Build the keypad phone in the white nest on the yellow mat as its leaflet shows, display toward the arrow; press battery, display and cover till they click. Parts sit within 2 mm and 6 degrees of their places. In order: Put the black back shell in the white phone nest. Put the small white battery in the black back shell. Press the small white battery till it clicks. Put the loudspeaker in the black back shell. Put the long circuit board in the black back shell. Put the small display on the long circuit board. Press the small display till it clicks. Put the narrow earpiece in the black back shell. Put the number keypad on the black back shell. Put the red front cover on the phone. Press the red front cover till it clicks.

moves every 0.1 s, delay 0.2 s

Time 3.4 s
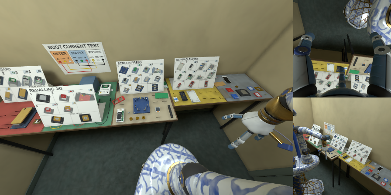C550 R607617292500600500403500526142t500418647i571541647m429541647e551533237

hold
B501498501
B504493503
B507487505
B510480508
B514474511
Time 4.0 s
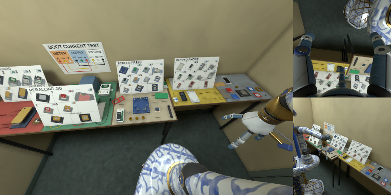C550 R607617292500600500403500526142t500418647i571541647m429541647e551533237

B518467514
B521462516
B524456518
B527452520
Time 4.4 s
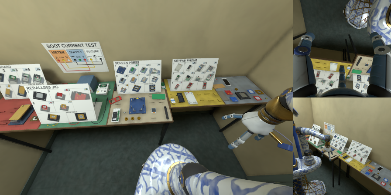C550 R607617292500600500403500526142t500418647i571541647m429541647e551533237

B529447522
B531444524
B533442525
B535438526
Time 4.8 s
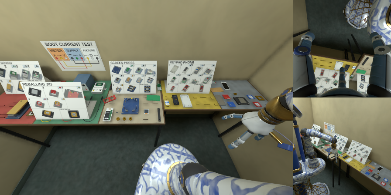C550 R607617292500600500403500526142t500418647i571541647m429541647e548533236

B535437526
B535437526
B536436527
B535437526
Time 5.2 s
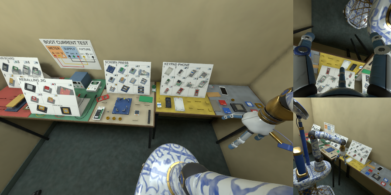C550 R607617292500600500403500526142t500418647i571541647m429541647e551533237

B534438525
B532441524
B531444524
B529448522
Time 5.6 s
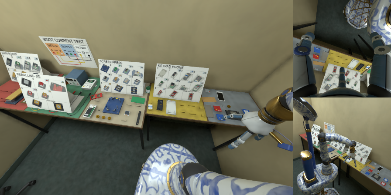C550 R607617292500600500403500526142t500418647i571541647m429541647e547533236

B527451520
B524456518
B521462516
B519466515
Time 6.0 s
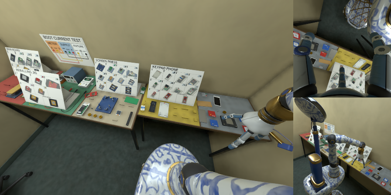C550 R607617292500600500403500526142t500418647i571541647m429541647e548533236

B515473512
B511480508
B507486505
B504492503
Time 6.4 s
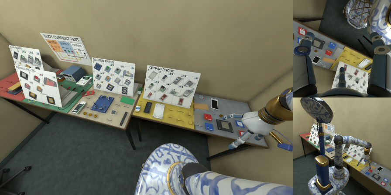C550 R607617292500600500403500526142t500418647i571541647m429541647e549533236

hold
hold
hold
hold
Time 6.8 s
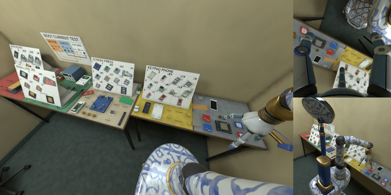C550 R607617292500600500403500526142t500418647i571541647m429541647e551533237

hold
hold
hold
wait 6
R493504505500501500500t500503500i497499500m503499500
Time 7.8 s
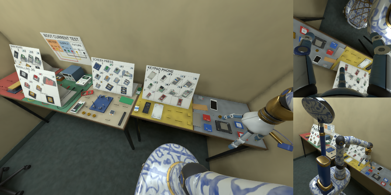C550 R607617292500600500403500526142t500418647i571541647m429541647e551533237

R486510511500502500500t500509500i493496500m507496500
R476517519501504500500t500512500i490494500m510494500
R467522527502505500500t500511500i491494500m509494500
R460525531502505500500t500508500i491495500m509495500
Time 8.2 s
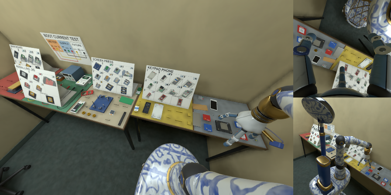C550 R601621297500600501404500529132t500426647i564537647m436537647e551533238

R457528534502506500500t500506500i491495500m509495500
R455528535502506500500t500505500i491495500m509495500
R455527535502506500500t500505500i491495500m509495500
R454526535503507500500t500506500i491495500m509495500
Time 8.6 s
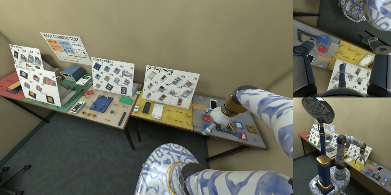C550 R586631309501600502407500536112t500435647i555532647m445532647e551533242

R455526535503507501500t500507500i491494500m509494500
R454525536503506501500t500508500i490494500m510494500
R454524537503506501500t500508500i490494497m510494497
R454523536503506501500t500508500i490494493m510494493
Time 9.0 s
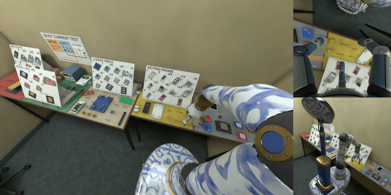C550 R567642324502600504411500545091t500442647i544525647m456525647e549533255

R453523537503507501500t500508499i496498496m504498496
R453521537503507500500t500509498i497498495m503498495
R452520537503506500500t500511493
R452519538503506501500t500502500i495498498m505498498
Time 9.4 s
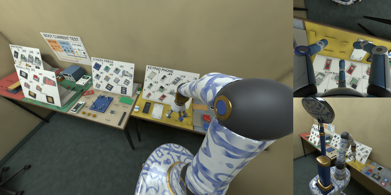C550 R547652340503600507416499554069t500452647i534520642m466520642e544536272

R452518538503507501500t500502498i499500499m501500499
R452517538503507501500t500502498i499500500m501500500e470521530
R452515538503507501500t500507496i497498499m503498499
R454515536503506501500t500502498i501500500m499500500
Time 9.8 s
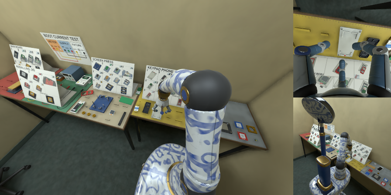C550 R527660356504600509421497562061t500458644i532518640m468518640e534543288

R458517534503506501500t500501498
R467518527503504501500
R475519520502503501500
R486516511502502501500
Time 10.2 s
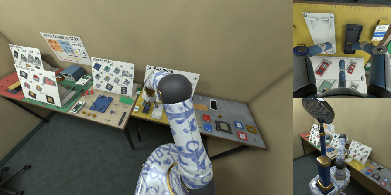C550 R508667371504599512427495569058t500462640i532518639m468518639e521554300

R494512505
R499506502
hold
R500500500
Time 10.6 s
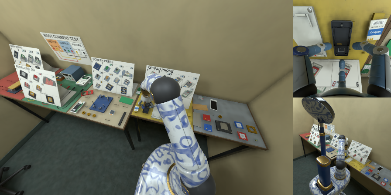C550 R503673375504599513429493570059t500462639i532518639m468518639e516560305

hold
hold
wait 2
R502504501500501500500
R503508502500502500500
